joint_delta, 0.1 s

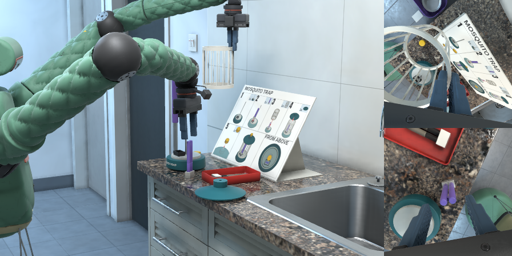R joints 138 43 -124 115 -63 80 -76, 672 -202 146, 4 -5 -100, -71 -71 0, 52. L joints 132 8 -120 49 -45 102 85, 906 31 411, 0 0 -100, 77 -63 0, 5. Torso joints 500. Base. Camera 127 -2059 524, 28 94 -18, 96 -29 0

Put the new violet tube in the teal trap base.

R487502494509483485507500 L501501500502500500501495 T501 B500500500
